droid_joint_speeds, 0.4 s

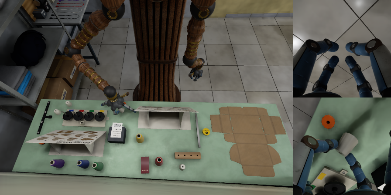R joints 87 56 -128 121 41 -82 60, 413 -299 809, 0 0 -100, 99 -17 0, 31, tips 0 -26 179, 138 0 164, 0 25 179, -144 0 160. L joints 91 -1 50 50 1 -50 -51, -178 441 425, 0 0 -100, 0 -100 0, 30, tips 0 24 178, 25 0 179, 0 -25 179, -25 0 179. Torso joints 475. Base. Camera 908 17 1975, -46 -7 -89, -6 100 -5

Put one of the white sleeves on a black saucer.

[-0.05, -0.04, 0.02, 0.01, -0.02, -0.05, 0.05, 0.85, 0.000, 0.000, 0.000, 0.000, 0.000, 0.000, 0.000, 0.000, 0.000, 0.000, 0.000, 0.000, 0.00, 0.00, 0.00, 0.00, 0.00, 0.00, 0.00, 0.85, 0.000, 0.000, 0.000, 0.000, 0.000, 0.000, 0.000, 0.000, 0.000, 0.000, 0.000, 0.000, 0.000, 0.000, 0.000, 0.000]
